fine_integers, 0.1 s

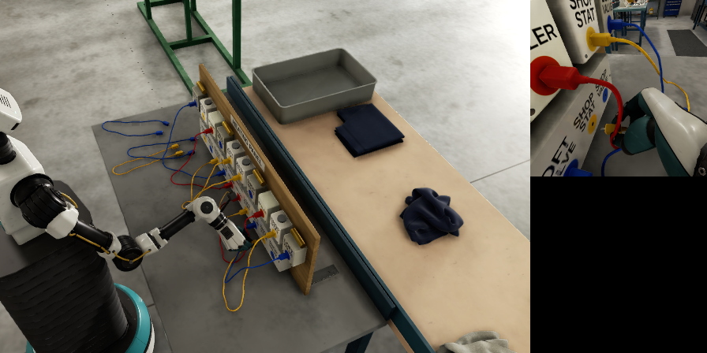R 558 -491 68, 60 -22 -77, -34 -94 0, 2, tips 12 34 124, 18 57 126, 6 45 62, -10 42 56, -22 41 51. Base. Camera -137 -1261 1506, 48 50 -72, 75 -66 4
55758,-49144,6777,28000,-4920,10172,229,1180,3401,12397,1818,5738,12600,638,4521,6243,-1014,4249,5610,-2176,4135,5073,0,0,0

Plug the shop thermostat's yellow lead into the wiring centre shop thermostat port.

55871,-49178,6791,27717,-5303,10336,0,1694,5590,11525,1979,3383,11552,640,4439,6296,-1026,4270,5584,-2120,4094,5157,14,-3,5
